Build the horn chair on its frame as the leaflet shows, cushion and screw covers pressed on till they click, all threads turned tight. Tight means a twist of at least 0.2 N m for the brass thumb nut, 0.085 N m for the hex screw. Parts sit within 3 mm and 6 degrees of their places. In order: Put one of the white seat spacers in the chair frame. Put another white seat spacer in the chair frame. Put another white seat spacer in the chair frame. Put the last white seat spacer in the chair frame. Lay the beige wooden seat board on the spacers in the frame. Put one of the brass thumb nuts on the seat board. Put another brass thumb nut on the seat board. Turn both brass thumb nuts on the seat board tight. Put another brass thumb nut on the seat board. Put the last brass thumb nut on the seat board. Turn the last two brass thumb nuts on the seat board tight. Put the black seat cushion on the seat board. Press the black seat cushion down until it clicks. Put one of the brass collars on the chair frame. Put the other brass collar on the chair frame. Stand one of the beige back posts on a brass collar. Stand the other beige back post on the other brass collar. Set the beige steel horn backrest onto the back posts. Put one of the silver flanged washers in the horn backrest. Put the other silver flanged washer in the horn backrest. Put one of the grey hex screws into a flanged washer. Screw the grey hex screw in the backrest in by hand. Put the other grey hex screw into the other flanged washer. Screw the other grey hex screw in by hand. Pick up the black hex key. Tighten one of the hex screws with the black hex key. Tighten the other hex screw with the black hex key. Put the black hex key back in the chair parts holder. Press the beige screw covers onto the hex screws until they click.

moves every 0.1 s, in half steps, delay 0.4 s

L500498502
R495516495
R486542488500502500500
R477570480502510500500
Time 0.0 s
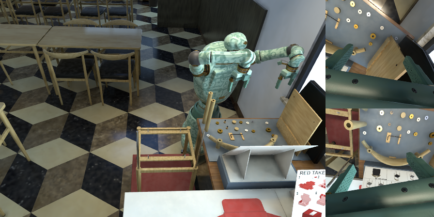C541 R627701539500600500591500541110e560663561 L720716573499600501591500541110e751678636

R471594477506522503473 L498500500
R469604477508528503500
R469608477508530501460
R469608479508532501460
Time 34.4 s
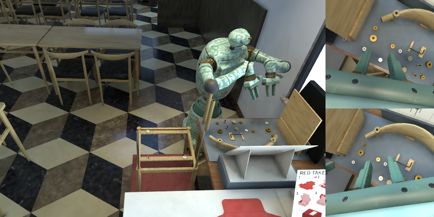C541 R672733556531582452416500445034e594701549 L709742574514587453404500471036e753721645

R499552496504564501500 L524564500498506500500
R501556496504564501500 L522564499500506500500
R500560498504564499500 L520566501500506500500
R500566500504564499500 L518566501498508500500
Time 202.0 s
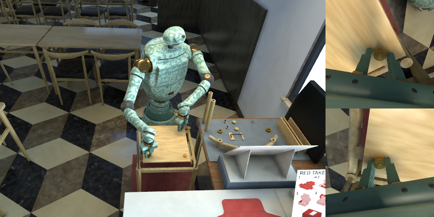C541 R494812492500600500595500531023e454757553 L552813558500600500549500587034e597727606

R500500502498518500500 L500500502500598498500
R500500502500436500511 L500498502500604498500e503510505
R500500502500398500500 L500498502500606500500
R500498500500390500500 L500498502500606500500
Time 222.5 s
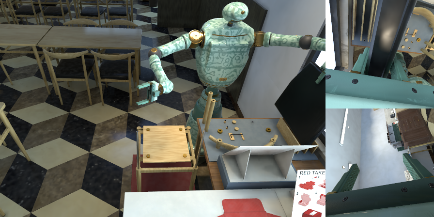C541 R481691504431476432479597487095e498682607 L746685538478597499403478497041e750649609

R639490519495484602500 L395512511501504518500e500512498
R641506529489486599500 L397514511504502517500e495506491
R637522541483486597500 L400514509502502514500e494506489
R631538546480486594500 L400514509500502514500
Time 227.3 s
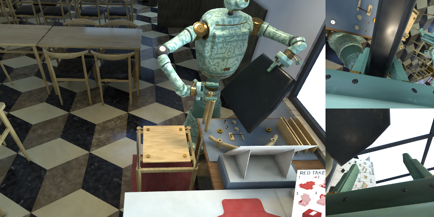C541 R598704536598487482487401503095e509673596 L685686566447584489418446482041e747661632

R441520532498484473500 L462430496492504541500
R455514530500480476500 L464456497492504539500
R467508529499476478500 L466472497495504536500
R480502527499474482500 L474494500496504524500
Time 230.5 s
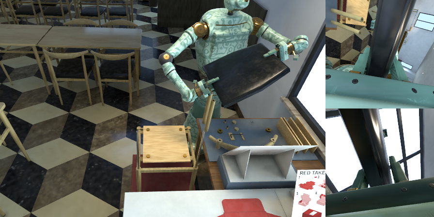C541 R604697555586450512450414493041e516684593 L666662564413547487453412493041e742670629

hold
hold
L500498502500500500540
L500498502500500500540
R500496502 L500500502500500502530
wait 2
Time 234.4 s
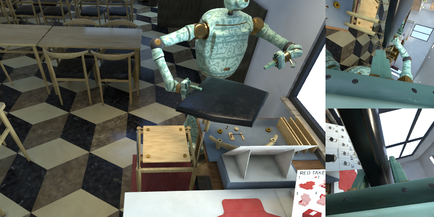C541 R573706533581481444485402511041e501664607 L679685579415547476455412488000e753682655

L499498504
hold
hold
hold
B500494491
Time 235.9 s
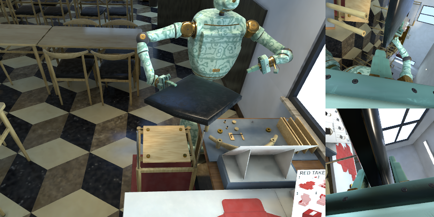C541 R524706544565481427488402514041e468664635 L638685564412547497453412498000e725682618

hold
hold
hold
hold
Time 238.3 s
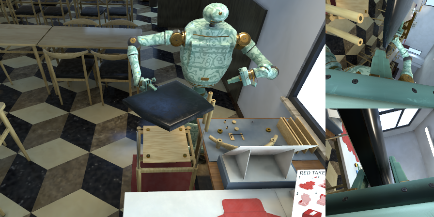C541 R503724553557484420491401513041e459681646 L618703561412547507453412504000e710708606

R529572547498508498500
R537584552498508498500
R537590552500512498500
R535590550500516498500
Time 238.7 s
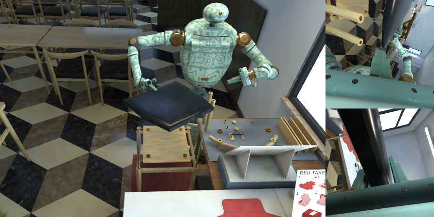C541 R504729556556484418492401514041e459684647 L618703561412547507453412503000e710708606

R534592545502518498500
R534594542502520498500
R531596537500526498500
R528598530500530498500
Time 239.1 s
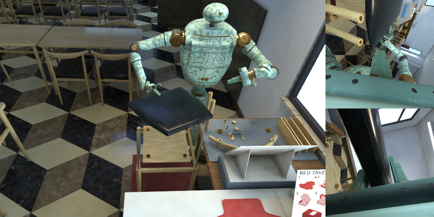C541 R511748566547486413494401512041e463698650 L618703561412547507453412503000e710708606

R525598520503532496500
R521592507503530496500
R517584492502526498500
R513568482500518498500
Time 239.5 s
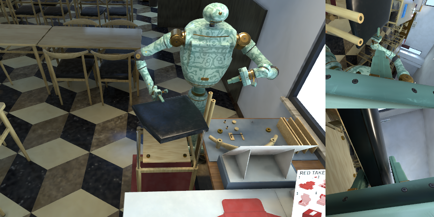C541 R517770575529490405497401510041e474718656 L618703561412547507453412503000e710708606

R507540481
R502518484494500499500
R500510488
R501506492
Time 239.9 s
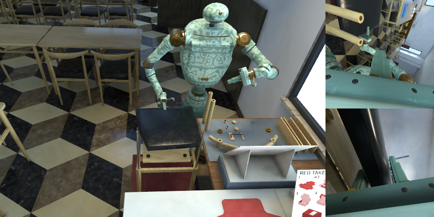C541 R522791575506495400499400505041e491734658 L618703561412547507453412504000e710708606

hold
hold
R500494500
hold
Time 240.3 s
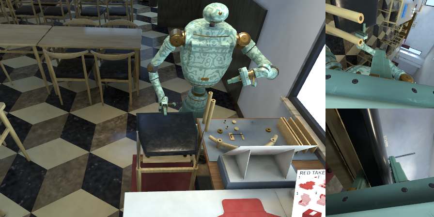C541 R522796572505496400498400504041e495737655 L618703561412547507453412504000e710708606

R499496496
R496498487496502501500
R493500479498504502500
R494502475498506500500
R495502479496504499500
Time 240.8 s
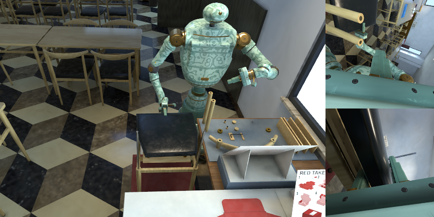C541 R522797571505496400498400504041e495737654 L618703561412547507453412503000e710708606

R498496488
R498494498
hold
hold
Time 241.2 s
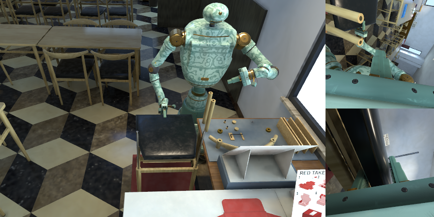C541 R521799566502499400500400501041e497738652 L618703561412547507453412503000e710708606

hold
hold
R498492502
hold
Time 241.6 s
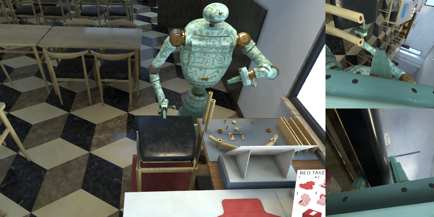C541 R520799566502499400500400501043e497738651 L618703561412547507453412504000e710708606

R498494500
hold
hold
hold
R502494498
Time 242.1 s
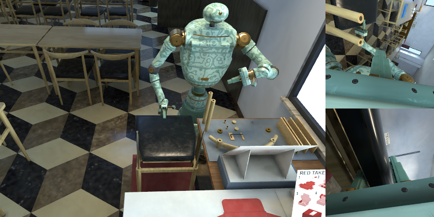C541 R520799566502499400500400501045e496738652 L618703561412547507453412503000e710708606

R505496493
R505496491494498501500
R505498493
R503500496
R502504500
R502506502
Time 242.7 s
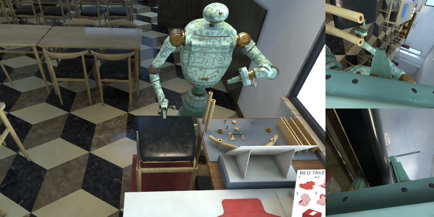C541 R521799565502499400500400501045e497738650 L618703561412547507453412503000e710708606

R502506500
R500504500
R500504500
R500506500
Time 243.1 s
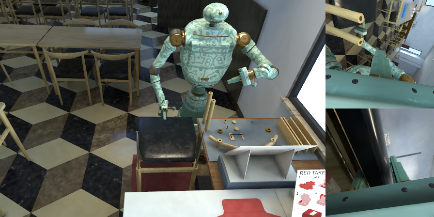C541 R521801564503498400500400502045e499739649 L618703561412547507453412503000e710708606

R500506500
R500506500
R500504502
R500508502
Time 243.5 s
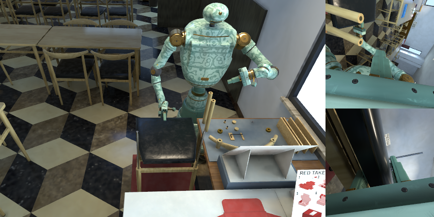C541 R521803564503498400500400502045e502740648 L618703561412547507453412503000e710708606

R500510500
R500500500500500500500
hold
hold
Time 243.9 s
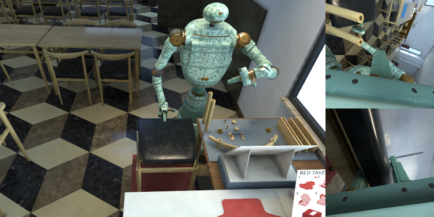C541 R521804564503497400500400503045e504741647 L618703561412547507453412504000e710708606

hold
hold
hold
R500492502494500497511
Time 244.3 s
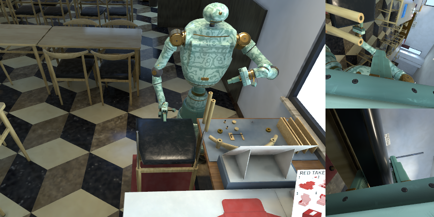C541 R521804564503498400500400502045e503741647 L618703561412547507453412503000e710708606

R499486504
R498488512
R499498522
R498498530
R498500530
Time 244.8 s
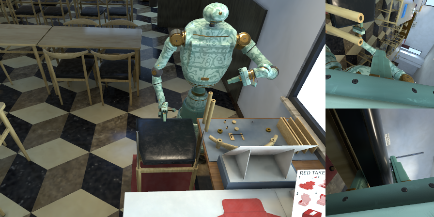C541 R521803564503497400500400503055e502741648 L618703561412547507453412504000e710708606

R499506522
R500512516
R500514512
R500512514
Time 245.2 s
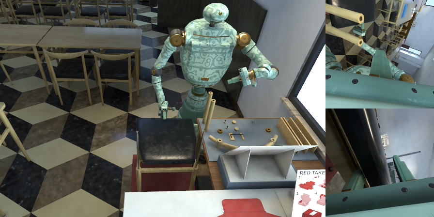C541 R521803568503496400499400504056e501740651 L618703561412547507453412503000e710708606

R498510530
R497504546
R496502554
R496500552
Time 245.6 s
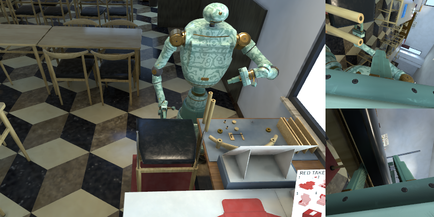C541 R521805571503496400500400504056e504741651 L618703561412547507453412504000e710708606

R497500532
hold
hold
hold
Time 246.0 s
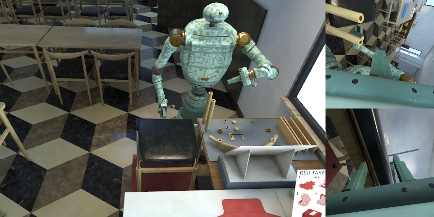C541 R520807581503496400499400504056e503741657 L618703561412547507453412504000e710708606

hold
R500500500
R500502500
hold
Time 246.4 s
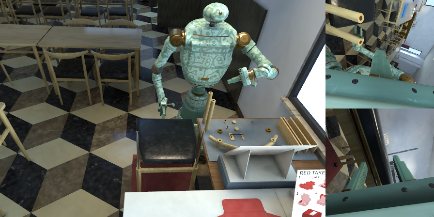C541 R520807584503496400499400504056e503741658 L618703561412547507453412504000e710708606

hold
R500500500
hold
R500482500 L500498500
R498450502 L500494500
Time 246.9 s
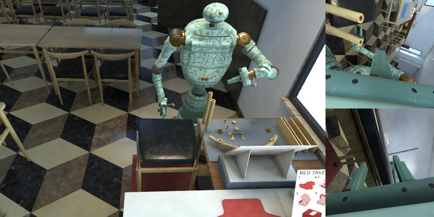C541 R520807584503496400500400504056e503741658 L618703561412547507453412504000e710708606

R488426498508502499500 L500492502
R483416493522506499500 L500492502
R481422491535508497460 L500492500
R480448483550514491460 L502490500
R478474474563518487460 L502490500
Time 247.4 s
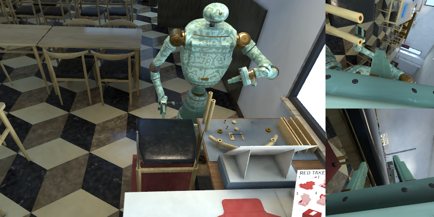C541 R519798583502499400499400501056e493735662 L618702561412547507453412504000e710707606

R482490471563522483484 L502488498
R487498468558528480500 L502488498500498500500
R487504464556532478500 L505492497
R490504458555540472500 L507498495
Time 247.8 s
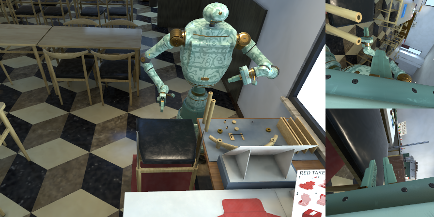C541 R514787580493535407491407465011e476718664 L619700561412547507453412503000e711706605

R495504453551548467500 L507504495500498500500
R502500444546556462500 L507510495
R509496437541564458500 L507512497
R517490428533570454500 L507512497
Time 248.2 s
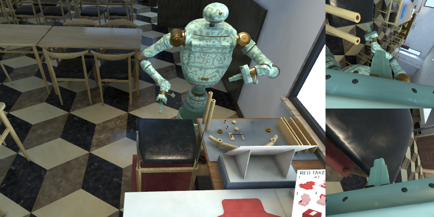C541 R511787572484572432465432436000e473716655 L620699560412547506453412503000e711705605

R524488419525574457500 L507510497500498500500
R527488413514578460500 L505510497
R529490411507582465500 L504508499
R531506412502578472500 L502506500
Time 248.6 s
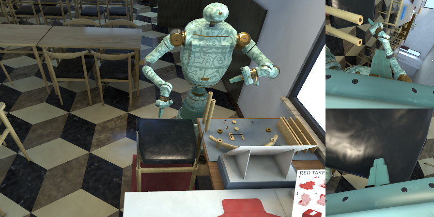C541 R513786558486593465421468447000e482726638 L621701559412547505453412503000e711706606

R531528414499570480500 L502506500
R524546437498546488500 L502506498
R514554464496518497500 L502504498
R504538484 L502502502
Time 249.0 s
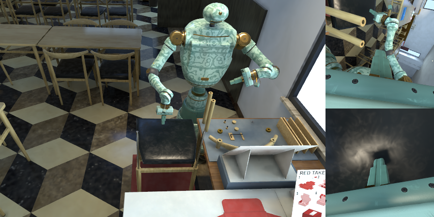C541 R519785538496597477400496501000e498731619 L622703558412547504453412502000e712707607

R499514496 L500500502
R498504502
hold
hold
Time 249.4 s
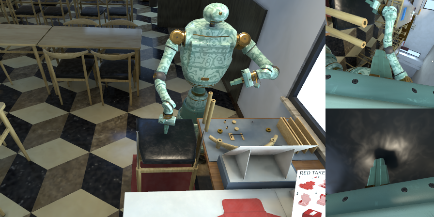C541 R523794528496597478402501521000e509731610 L622704558412547504453412502000e712707608

hold
hold
hold
L500500500
hold
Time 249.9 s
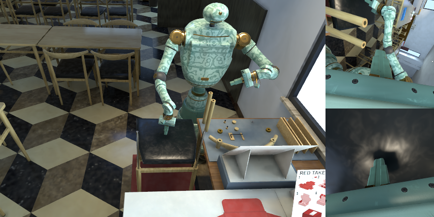C541 R523795528496597477402501521000e508731611 L622704558412547504453412502000e712707608

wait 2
R500504502
R500508502
R500510500
R500510500
R500510500
R500510502
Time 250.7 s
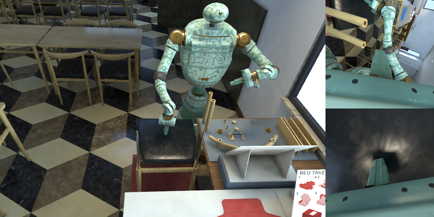C541 R523796528496597477402501521000e509731611 L622705558412547504453412502000e711708607

R500510500
R500512502
R500510500
R500510500
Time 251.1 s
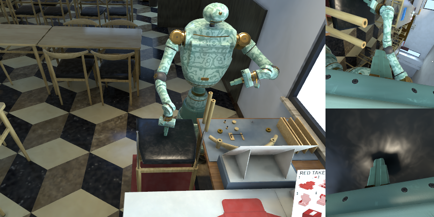C541 R523798528496597477402501521000e509731610 L622705558412547504453412502000e711708607

R500500500
hold
hold
hold
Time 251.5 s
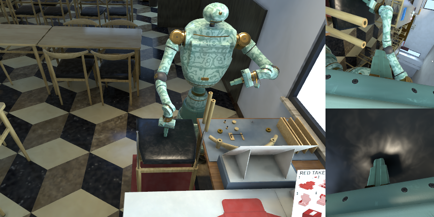C541 R523800528495597477402500521000e510731610 L622704558412547504453412502000e711707607

hold
hold
R500504502
R500508500
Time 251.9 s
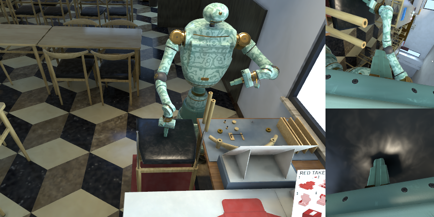C541 R523800528496597477402501521000e510731610 L622705558412547504453412502000e712708607

R498510498
R497510495
R495510493
R493510491
R495512493
R498514498
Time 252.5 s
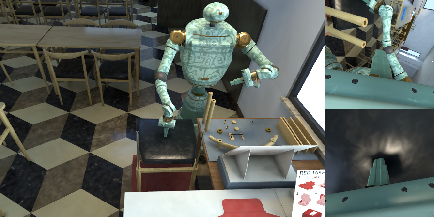C541 R523800528496597477402500521000e510731609 L622704558412547504453412502000e712707608

R498516498
R498518498
hold
hold
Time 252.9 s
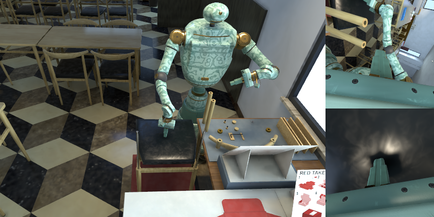C541 R522800527496597477402501521000e510731608 L622704558412547504453412502000e711708607

hold
R498514502
R499510504
R499508508
R500508510
R503512509
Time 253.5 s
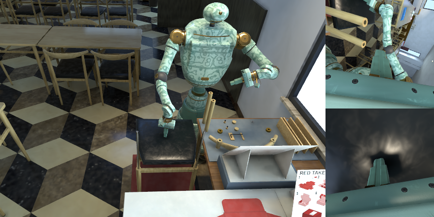C541 R522800527495597477402500521000e510731609 L622704558412547504453412502000e711708608

R501514508
R501518506
R501520506
hold
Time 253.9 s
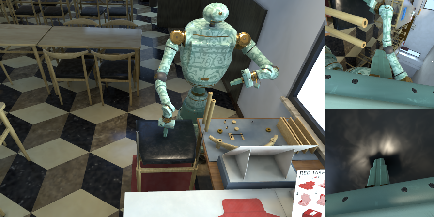C541 R522800528495597476402501521000e510731610 L622704558412547504453412502000e711708607

hold
hold
R501514504
R500510502
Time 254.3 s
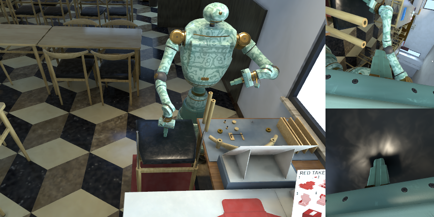C541 R522800528495597476402501521000e510731610 L622704558412547504453412502000e711707607

R498508502502500498500
R495508503
R491508503
R490508502
R490512502
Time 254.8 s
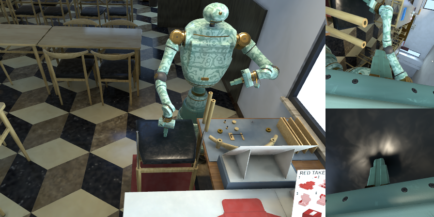C541 R522800528496597477402501521000e510731610 L622704558412547504453412502000e712708607

R491516503
R491520503
R491522503
hold
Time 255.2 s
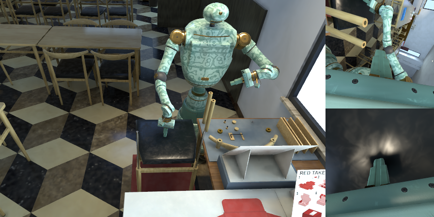C541 R522800528497597477402502521000e509731610 L623704558412547504453412502000e712707608

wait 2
R493516503
R495510503
R493508503
R490508502
R487508504
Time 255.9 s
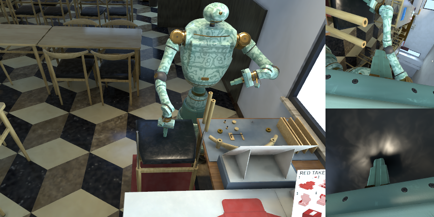C541 R522800528497597476402502521000e509731610 L623704558412547504453412502000e712708608

R485508504
R490512500
R492516501
R494520501
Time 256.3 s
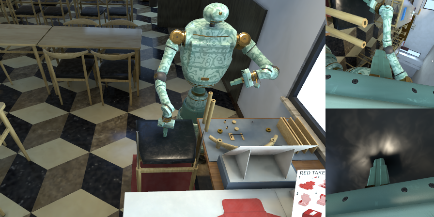C541 R521800528497597477402502521000e509731610 L622704558412547504453412502000e711708607

R494524501
hold
hold
hold
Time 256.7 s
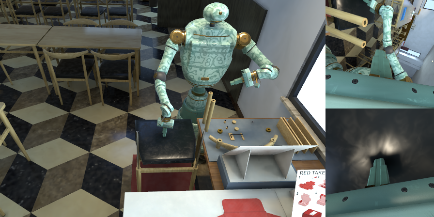C541 R521800528497597477402502521000e509731610 L623704558412547504453412502000e712707607

R496516501
R500510500
R503508496
R505508495
R505512495
